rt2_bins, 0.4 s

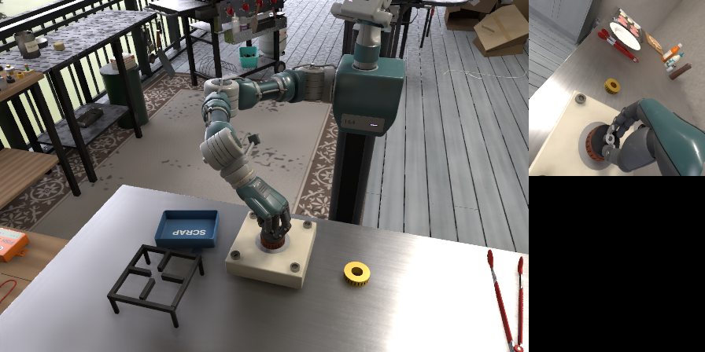R 636 -115 97, 1 0 -100, 20 98 0, 23, tips 20 27 125, 23 66 126, 6 64 126, -10 40 66, -21 39 60. Base. Camera 1265 81 736, -76 -25 -60, -29 96 -3

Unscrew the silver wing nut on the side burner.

0 128 129 128 128 129 210 210 126 128 127 128 126 127 128 128 128 128 128 128 128 128 128 128 128 128
